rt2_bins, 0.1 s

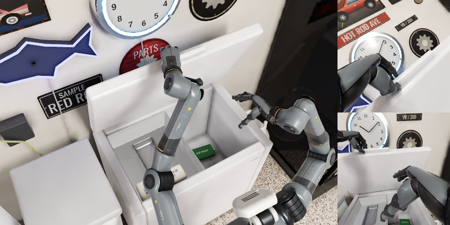R 441 -230 604, 44 56 -70, 88 -42 22, 96, tips 17 -13 122, 29 106 123, 6 107 125, -18 107 121. L 711 -80 728, 63 -24 -73, -69 25 -68, 16, tips 18 -25 124, 25 -58 124, 6 -57 123, -14 -57 120. Camera -89 385 1599, 53 -30 -80, -49 -87 0

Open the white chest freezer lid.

0 128 128 128 128 128 128 0 128 128 128 128 128 128 128 128 128 128 128 128 128 128 128 128 128 128 255 128 128 128 128 128 128 128 128 128 128 128 128
